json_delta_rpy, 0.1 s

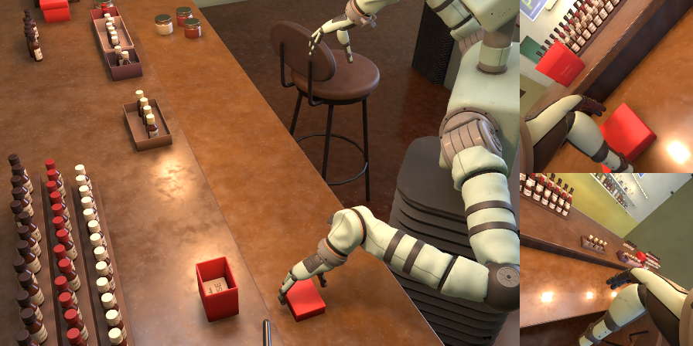R 398 74 358, 0 0 -100, 100 0 0, 81, tips 13 -10 103, 18 89 104, 3 90 105. L 283 540 41, 0 1 -100, -70 -71 -1, 81, tips 12 10 103, 18 -89 104, 3 -90 105. Camera 85 1223 986, 31 -69 -65, -92 -40 0

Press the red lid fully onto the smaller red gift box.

{"left": {"position": {"x": 0.6, "y": -0.7, "z": -5.5}, "rotation": {"roll": -0.2, "pitch": 0.1, "yaw": -0.5}}}
